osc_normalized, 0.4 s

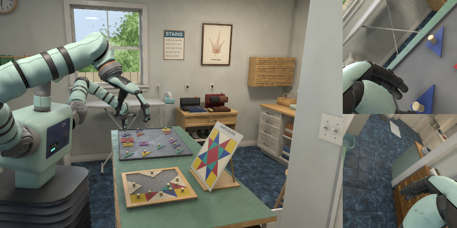R 499 -308 1287, 0 0 -100, 94 -34 0, 81, tips 13 -10 103, 18 89 104, 3 90 105. L 208 661 945, 0 0 -100, 34 -94 0, 28, tips 13 -19 105, 20 -60 105, 6 -59 106. Base. Camera 658 -952 1447, -7 97 -23, 100 8 1

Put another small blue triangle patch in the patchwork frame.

[0.002, 0.002, 0.000, 0.000, 0.000, 0.000, -1.00, 0.000, 0.000, 0.000, 0.000, 0.000, 0.000, 0.000, 0.000, 0.000, 0.003, -0.004, -0.162, 0.000, 0.000, 0.000, 0.67, 0.001, -0.023, 0.000, 0.000, 0.032, 0.000, 0.000, 0.038, 0.000, 0.000, 0.000, 0.000]
